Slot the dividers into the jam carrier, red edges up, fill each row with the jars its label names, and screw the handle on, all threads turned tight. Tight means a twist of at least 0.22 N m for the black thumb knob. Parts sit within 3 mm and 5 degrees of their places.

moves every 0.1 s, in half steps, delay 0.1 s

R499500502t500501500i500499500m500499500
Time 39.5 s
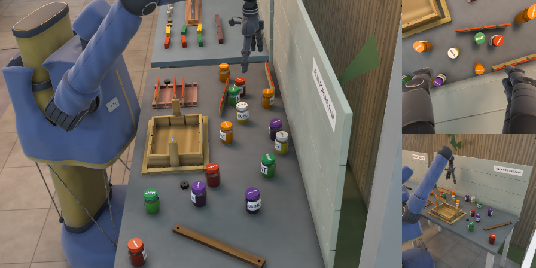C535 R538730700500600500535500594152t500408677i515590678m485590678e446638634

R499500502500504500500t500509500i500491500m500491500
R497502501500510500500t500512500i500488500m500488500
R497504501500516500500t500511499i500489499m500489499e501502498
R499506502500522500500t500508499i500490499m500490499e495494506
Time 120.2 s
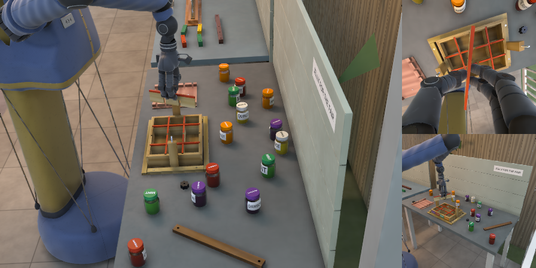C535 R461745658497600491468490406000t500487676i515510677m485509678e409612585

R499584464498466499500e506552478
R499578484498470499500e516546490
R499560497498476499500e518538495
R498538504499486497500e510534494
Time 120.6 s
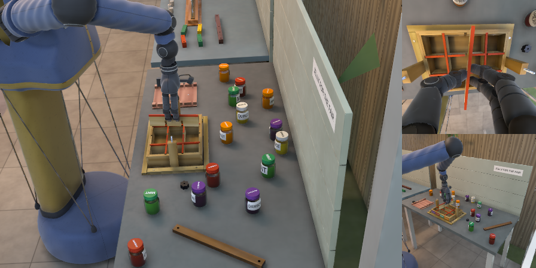C535 R461762648499599490493490401000t500487676i515510677m485509678e409622580

R498520504499494497500e502528490
R496506503500498500500e500520491
Ri500487494
hold
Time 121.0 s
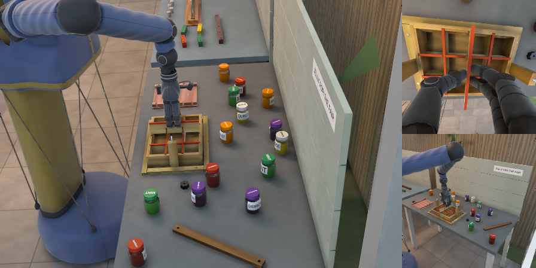C535 R461767648501599489500489401000t500487676i515510677m485509678e411627578

hold
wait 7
R501498503500498500500
R501500503504498502500
R499500502505498503500
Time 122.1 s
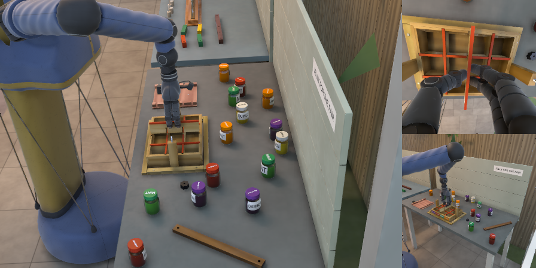C535 R461767648501599490500490401000t500487676i515510677m485509678e411628578

R498500499506496505500
R499504502
R499508502
R498508499
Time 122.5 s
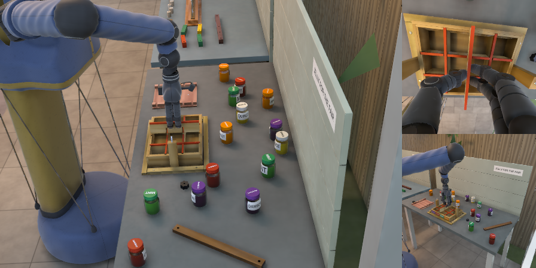C535 R461768648498600493503493400000t500487676i515510677m485509678e409629577

R498504495
R500504496t500515494
R503506499
R503506504
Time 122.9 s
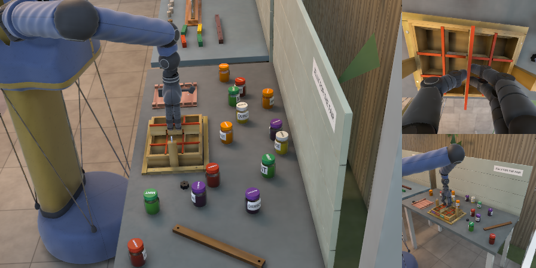C535 R461770647498600493503493400000t500486676i515510677m485509678e409630576

R501506507
R500508509
R500510509
R499500502
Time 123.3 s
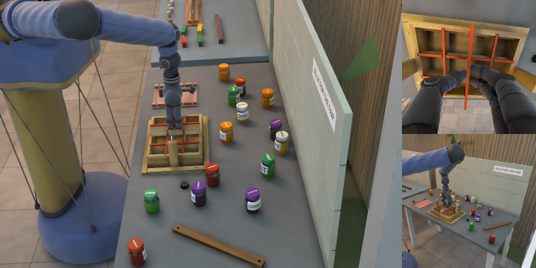C535 R462770648498600493502493400000t500486676i515509676m485508677e410631577

hold
hold
hold
hold
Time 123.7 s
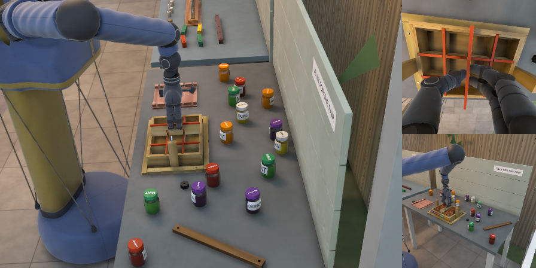C535 R462770648498600493503493400000t500486676i515509676m485508677e410631576

R499500502
hold
R499498502
R498496504
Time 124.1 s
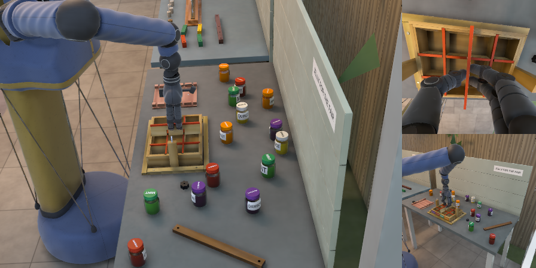C535 R462770648498600493503493400000t500486676i515509676m485508677e410631576

R496496503503500499500
R496496500504500500500
hold
hold
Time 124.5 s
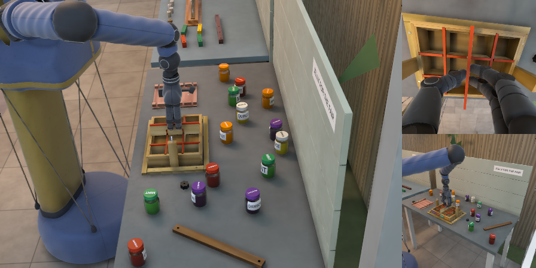C535 R461769647498600495502495400000t500486676i515509676m485508677e408631575

hold
hold
hold
R499500502503502499500
R500500500507502499500
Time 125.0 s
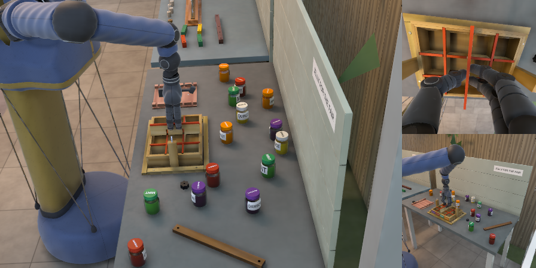C535 R461769648498600496502496400000t500486676i515509676m485508677e408631575

R498502499507500499500
R497504501504500497500
R496506503
R496508503499500497500
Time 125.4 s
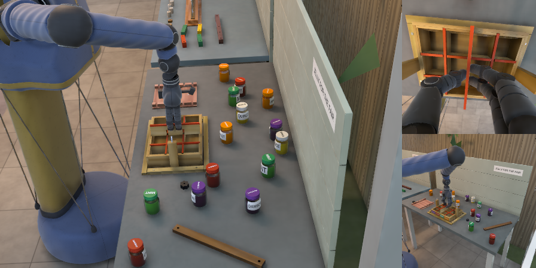C535 R461770647499600500502500400000t500486676i515509676m485508677e405633572

R497510501
R497498501500500500500
hold
hold
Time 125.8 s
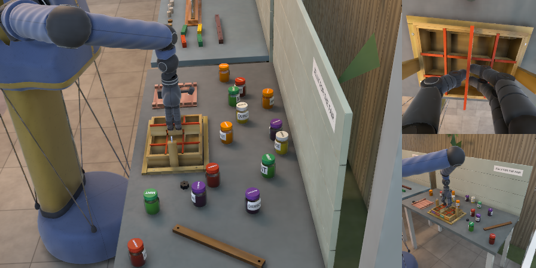C535 R461770647500600500502500400000t500486676i515509676m485508677e404633571

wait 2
R499500502
R497500501501500498500
R497498501
hold
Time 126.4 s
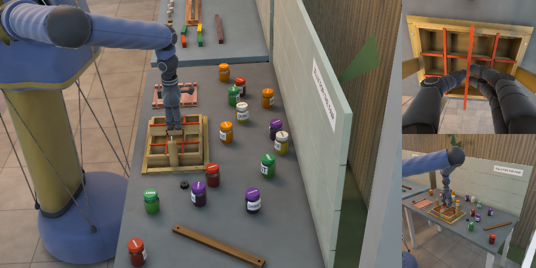C535 R461770647500600500502500400000t500486676i515509676m485508677e403633571

R499496502505498498500
R499498502510498498500
R497502501
R497504501
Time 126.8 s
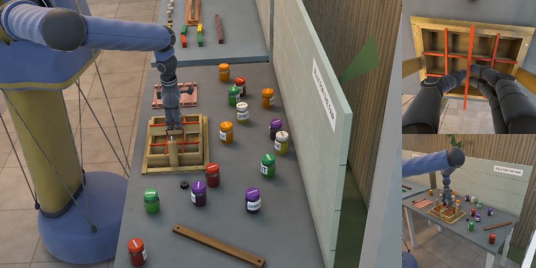C535 R461769647501600504503504400000t500486676i515509676m485508677e400634568

hold
hold
R498502504t500516492m500487493
R500504504
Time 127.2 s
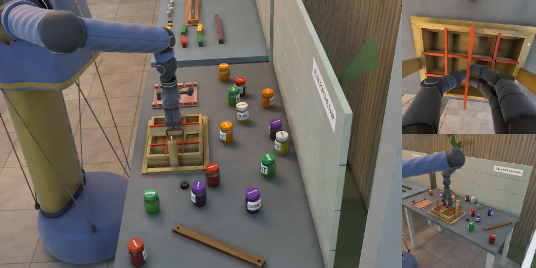C535 R461770647501600505503505400000t500486676i515509676m485508677e400635568

R501504503
R499504502
R497508501
R497508501
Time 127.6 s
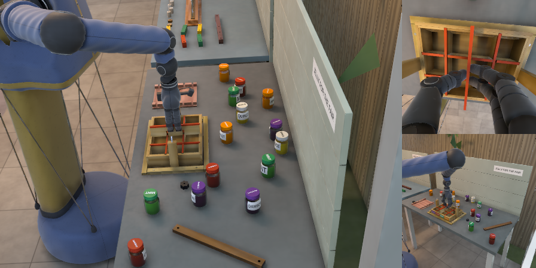C535 R461771647501600505503505400000t500486676i515509676m485508677e400636568

hold
hold
hold
R498502504
R498508504
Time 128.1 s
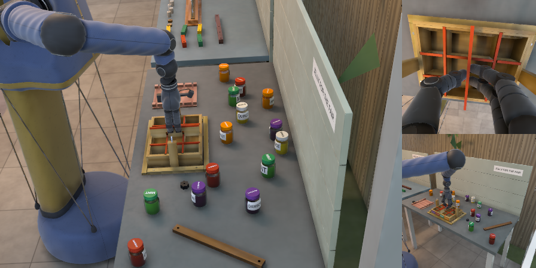C535 R461772647501600505503505400000t500486676i515509676m485508677e400636568

R499510502
R501510503
R498508504499500502500
R498508504
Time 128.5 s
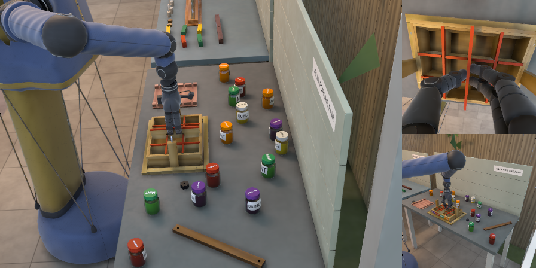C535 R461775647501600505503505400000t500486676i515509676m485508677e401638568

R499508502
R497506501
R496504503
R500504504
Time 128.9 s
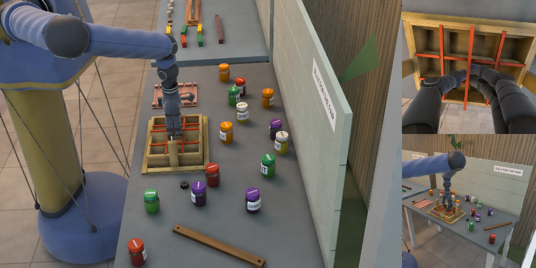C535 R461776647500600504503504400000t500486676i515509676m485508677e402639568

R500506504
R499506502e498516495
R497508501e493528488
R499508502e493528488
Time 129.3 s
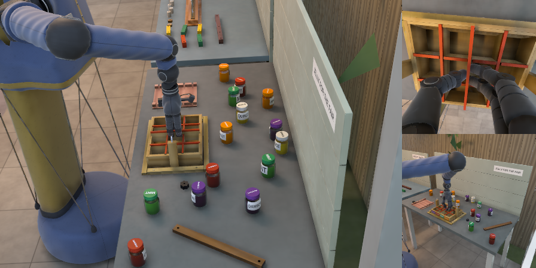C535 R461778647500600504503504400000t500486676i515509676m485508677e403641568

R499508502e495522491
R499508502e501510498
R499508502e501508498
R499508502e499506497
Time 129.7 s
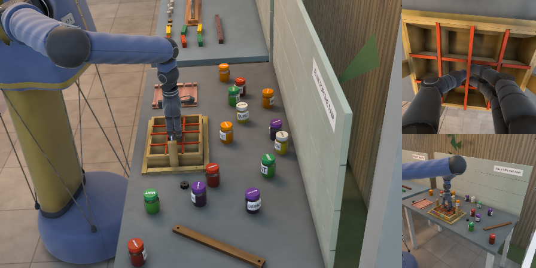C535 R461780647500600504503504400000t500486676i515509676m485508677e402645567

R499510502
R499508502t500516493i500487494m500487495
R499504502
hold
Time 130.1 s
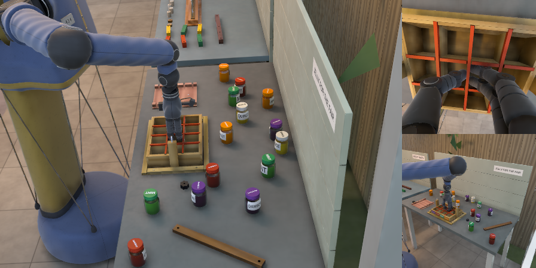C535 R461782647500600504503504400000t500486676i515509676m485508677e403646567

hold
R499500502
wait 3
R499498502
hold
hold
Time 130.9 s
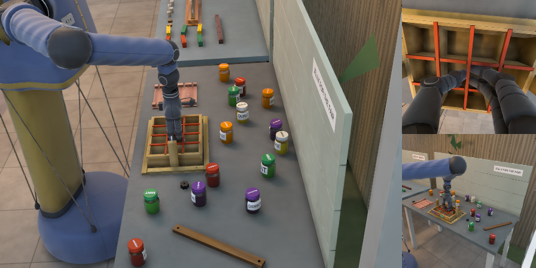C535 R461781647500600504503504400000t500486676i515509676m485508677e403646567

hold
Rt500513495i500489495m500489496
Rt500505498i500496498m500496498
Rt500499500i500501500m500501500
Rt500498500i500502500m500502500
Rt500497500i500503500m500503500
Ri500503500m500503500
Rt500498500
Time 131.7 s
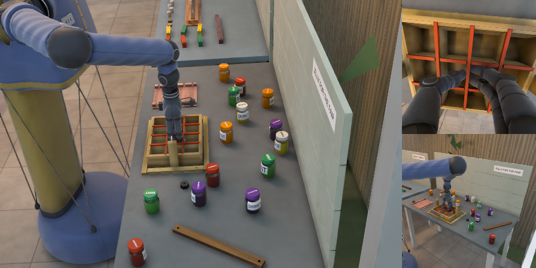C535 R461781647500600504503504400005t500483676i515512677m485511678e403646567

Rt500500499
hold
Rt500501500
hold
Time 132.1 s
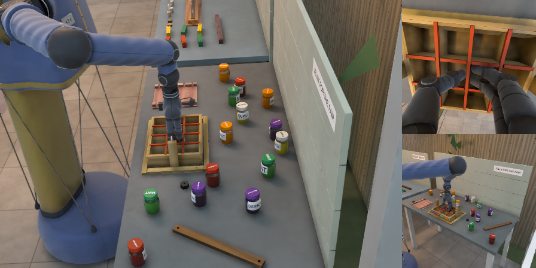C535 R461781647500600504503504400008t500482676i515514677m485513678e403646567

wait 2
R498486504
R498470504
R503452504t500499500i500502500m500504500
R512444503t500496500i500505501m500507500
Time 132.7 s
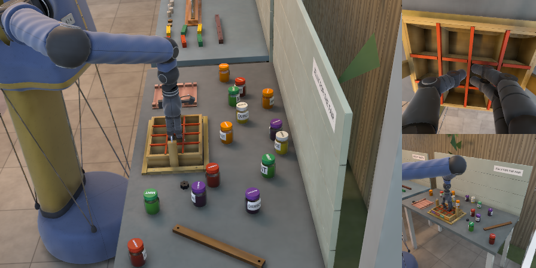C535 R461778647500600504503504400008t500483676i515514677m485513678e402644567

R536452504498502499500t500488500i500514501m500515500
R562468505497502501500t500481500i500520501m500520500e536474528
R583482506497500501500e554480541
R594490507496500500500t500491500i500510500e561490544
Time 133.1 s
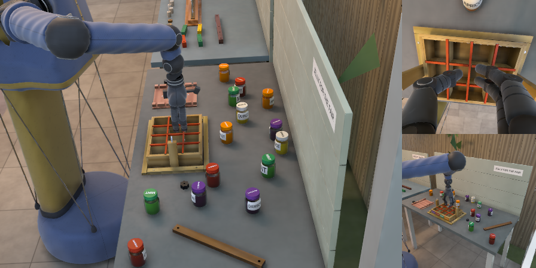C535 R469769648500600504502504400033t500471676i515526678m485527678e404638570

R596496508496502500500m500504500e563500545
R599496507i500502500e561496549
R597496506496502498500
R592496506496502498500
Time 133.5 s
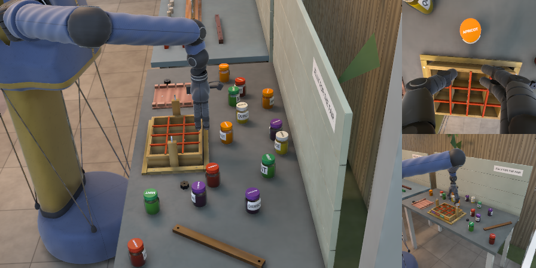C535 R490767649499600502501502400051t500462676i515536678m485536678e418637581

R574496506496502498500
R556498504
R534496503
R516498503
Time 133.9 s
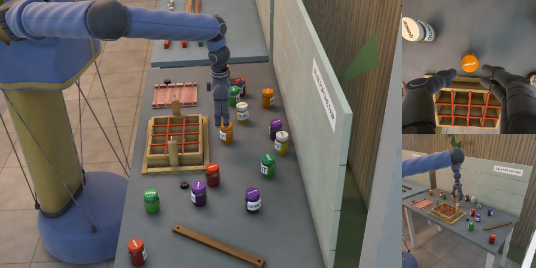C535 R507767650499600500500500400051t500462676i515536678m485536678e428637590

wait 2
R499498502
hold
R499500502
R501510503498500499500
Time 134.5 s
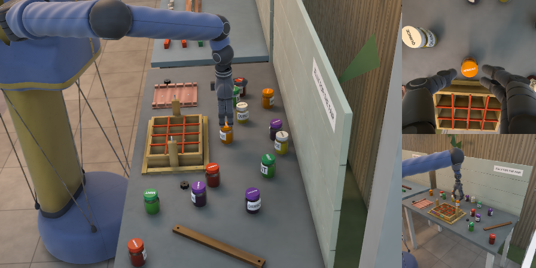C535 R510766650500600500500500400051t500462676i515536678m485536678e429637591

R501520503
R501528503
R499528502t500504500i500496500m500496500
R499522502i500495500
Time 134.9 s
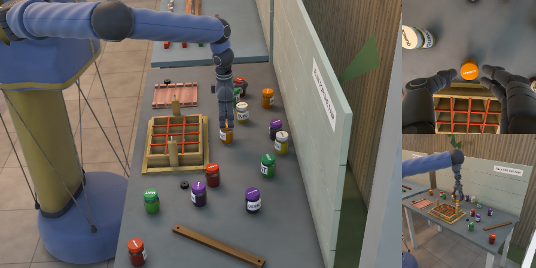C535 R510770650500600499500499400051t500462676i515536678m485536678e430640592

R499514502t500504500m500496500
Rt500500501i500500501m500500501
Rt500504500i500498500m500497500
Rt500503500i500497500m500497500
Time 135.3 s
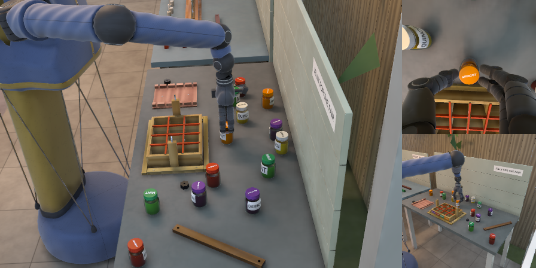C535 R510774650500600499500499400044t500466677i515532678m485533678e431642592

Rt500506500i500494500m500495500
Rt500505500i500495500m500495500
Rt500501500i500499500m500499500
Rt500506498i500496499m500496499
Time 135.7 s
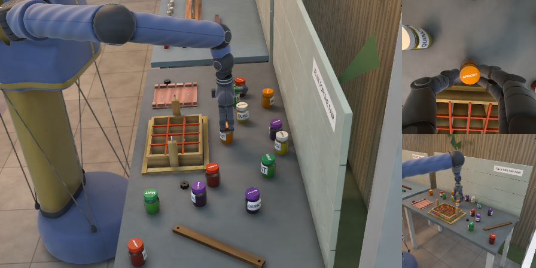C535 R510774650500600499500499400037t500470677i515529678m485530678e431642592

Rt500511496i500492497m500492497
Rt500515495i500489497m500489497
hold
Ri500489497m500489497
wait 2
R497480501498502499500
R496460500498504499500
R486438491500508500500e476462486
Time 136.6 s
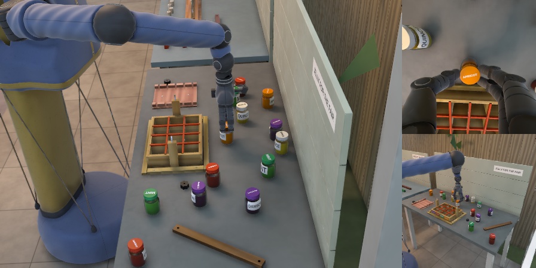C535 R510773650500600499499499400035t500471676i515528678m485529678e430641592

R470424479500512500500
R449428467500514500500
R435446456500514500500
R424464446499514502500
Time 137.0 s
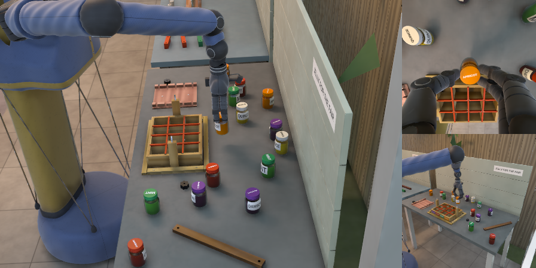C535 R504759645501600499491499400035t500471676i515528678m485529678e422633586

R418480444499514502500
R418490444499514502500e422498445
R421498447501512503500e425502452
R436504457501510503500e439508460
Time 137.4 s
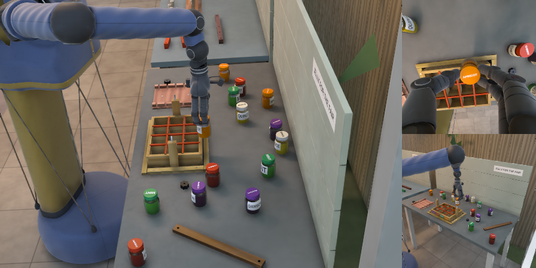C535 R487754632501600498480499402035t500471676i515528678m485529678e405631572

R453512469499508502500e458512471
R475514484499506502500e480510486
R490510498
R499504502
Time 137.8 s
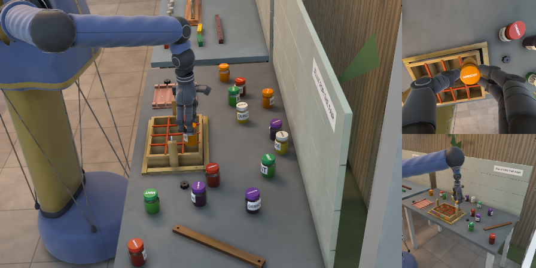C535 R477756625500600499474499403035t500471676i515528678m485529678e394633565

hold
hold
hold
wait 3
R497512505
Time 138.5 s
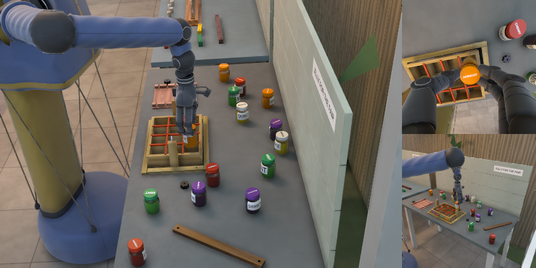C535 R476757624500600499474499403035t500471676i515528678m485529678e395633566

R496526505
R496538503
R499542502
R498544504
